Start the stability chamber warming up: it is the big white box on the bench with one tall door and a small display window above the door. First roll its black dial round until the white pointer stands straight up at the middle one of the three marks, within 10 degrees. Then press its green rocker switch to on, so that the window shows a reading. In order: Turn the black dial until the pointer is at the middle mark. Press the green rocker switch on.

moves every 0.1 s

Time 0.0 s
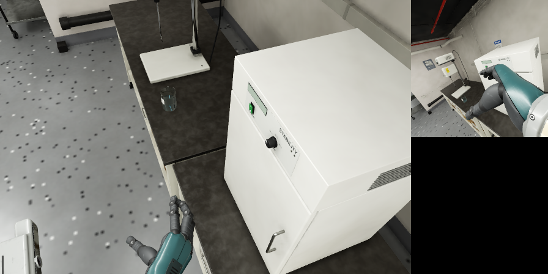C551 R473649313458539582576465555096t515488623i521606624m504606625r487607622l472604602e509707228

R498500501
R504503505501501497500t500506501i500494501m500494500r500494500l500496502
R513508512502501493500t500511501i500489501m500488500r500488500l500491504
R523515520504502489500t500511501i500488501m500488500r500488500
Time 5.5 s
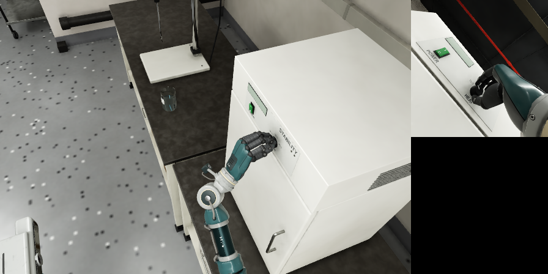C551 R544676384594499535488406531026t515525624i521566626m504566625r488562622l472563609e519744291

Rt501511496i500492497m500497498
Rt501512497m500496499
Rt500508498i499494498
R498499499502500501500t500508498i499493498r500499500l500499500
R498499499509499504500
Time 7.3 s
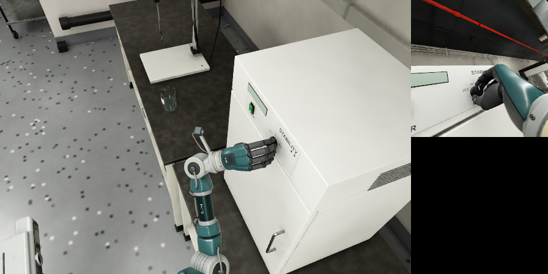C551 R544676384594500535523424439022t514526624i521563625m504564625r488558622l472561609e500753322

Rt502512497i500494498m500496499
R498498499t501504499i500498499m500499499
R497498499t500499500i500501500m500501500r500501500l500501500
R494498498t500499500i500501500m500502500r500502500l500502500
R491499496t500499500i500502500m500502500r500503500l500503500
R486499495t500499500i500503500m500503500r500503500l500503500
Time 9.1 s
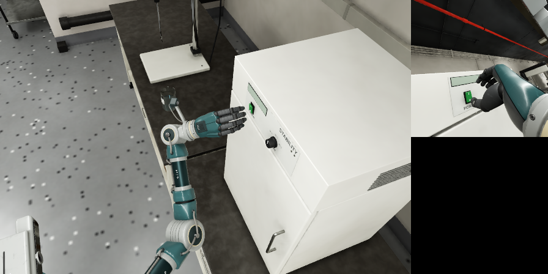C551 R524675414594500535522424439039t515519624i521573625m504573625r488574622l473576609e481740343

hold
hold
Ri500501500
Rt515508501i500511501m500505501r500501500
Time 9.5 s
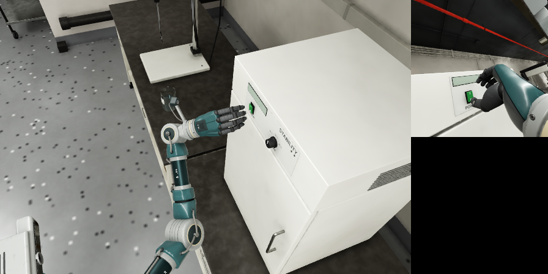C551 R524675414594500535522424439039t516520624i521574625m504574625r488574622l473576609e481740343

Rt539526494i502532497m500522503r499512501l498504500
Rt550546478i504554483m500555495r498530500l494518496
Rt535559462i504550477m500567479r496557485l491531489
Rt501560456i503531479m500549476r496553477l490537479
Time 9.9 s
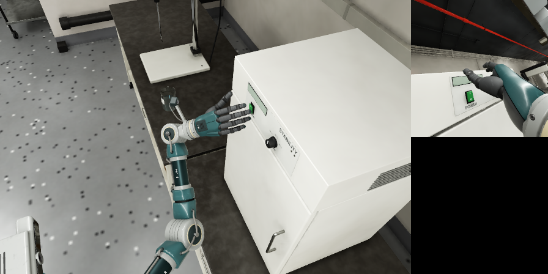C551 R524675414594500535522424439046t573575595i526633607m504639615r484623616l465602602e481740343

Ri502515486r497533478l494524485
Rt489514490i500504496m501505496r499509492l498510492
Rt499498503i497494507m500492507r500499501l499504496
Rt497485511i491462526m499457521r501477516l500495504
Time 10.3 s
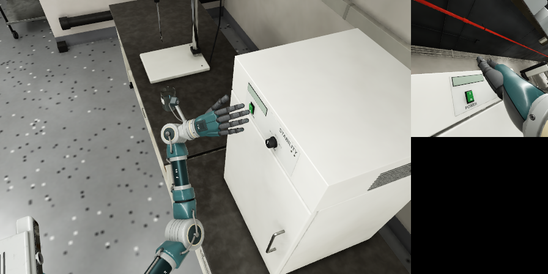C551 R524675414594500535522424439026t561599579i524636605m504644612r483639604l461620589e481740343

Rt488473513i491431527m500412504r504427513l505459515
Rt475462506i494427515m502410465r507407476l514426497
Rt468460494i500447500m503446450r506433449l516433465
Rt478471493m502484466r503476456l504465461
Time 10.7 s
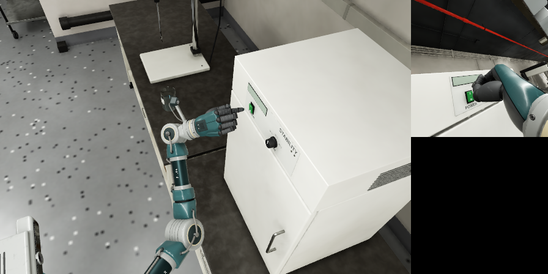C551 R524675415594500535522424439000t531555585i517555626m506545581r490541577l473539575e481740343

Rt488485495i501491498l505494475
Rt494495497i500495498m500499497r500500494l503500492
R499499499i500497499l501500496
R505499502t498498499i500498499m500500499
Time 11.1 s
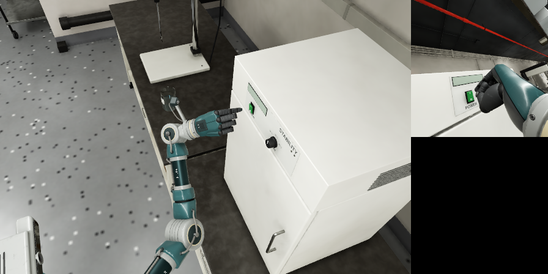C551 R525675415594500535522424439000t522545581i517549625m506543575r490540566l478538560e481740343

R512500505
R514500506i500499500
R512500505i500498500
R508499503i500499500
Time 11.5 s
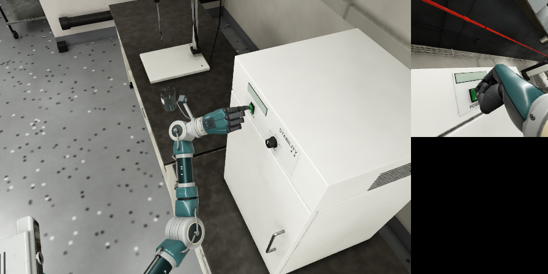C551 R531675417594500535522424439000t521544581i517547624m506543574r490540566l478538560e481737343

R505498502i500501500
R504499501
R503500501
hold
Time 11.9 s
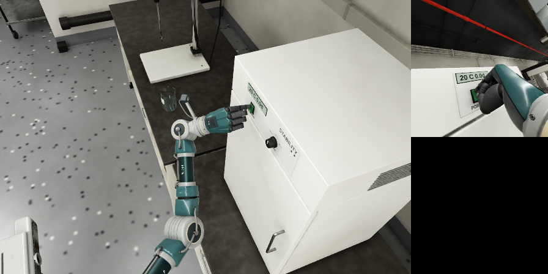C551 R532674418594499535522424439000t521544580i518546624m506543574r490540566l478538560e481736344

hold
R492501497
R480501492
R463499486i500502501
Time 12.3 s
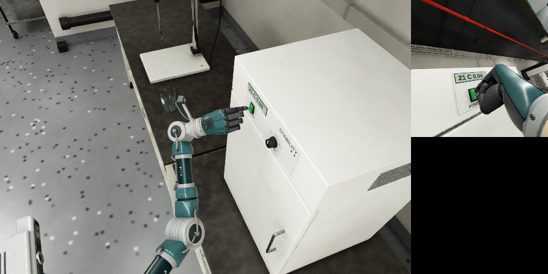C551 R528675416594500535523424439000t521544580i518546624m506543574r490540566l478538560e481738343

R449497480
R445498479e493513501
R449499481
R462500486
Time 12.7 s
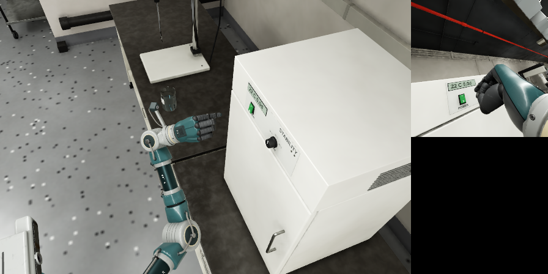C551 R506674408593500536523424439000t521544580i518548624m506543574r490540566l478538560e478744343

R476501491
R488500495
hold
R497499499
hold
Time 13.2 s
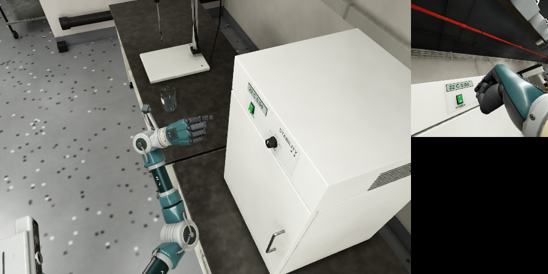C551 R503675407594500535523424439000t521544580i518548624m506543574r490540566l478538560e477746344

hold
hold
hold
hold
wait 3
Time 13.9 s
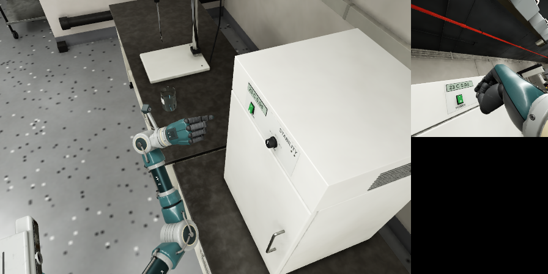C551 R502675407594500535522424439000t521544580i518548624m506543574r490540566l478538560e476746344

hold
hold
hold
hold
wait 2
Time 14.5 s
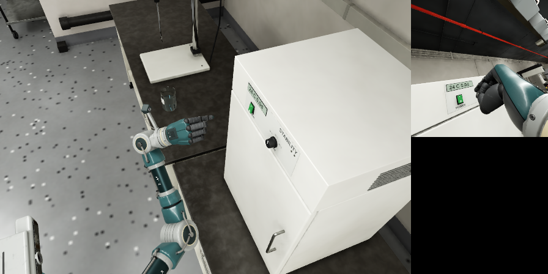C551 R502675407594500535522424439000t521544580i518548624m506543574r490540566l478538560e476746344

done
